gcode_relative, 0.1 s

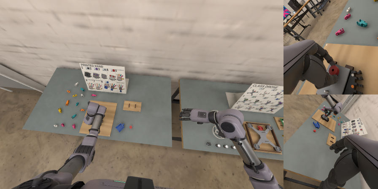R 340 -300 299, 0 0 -100, 18 98 1, 96, tips 15 -12 123, 26 105 124, 5 106 125, -16 106 122, -40 102 103. L 296 474 50, 0 0 -100, 77 -64 0, 10, tips 14 -29 124, 22 -63 126, 5 -43 69, -11 -40 61, -27 -37 56. Base. Camera 218 6 944, 39 4 -92, 11 -99 0

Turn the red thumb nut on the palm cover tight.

T2 G91 G1 X0.0 Y0.0 Z0.0 A0.0 B0.0 C-6.8 S0.0
T2 M100 (middle) 0.0 0.0 -1.2
T2 M100 (ring) 0.0 0.0 -1.0
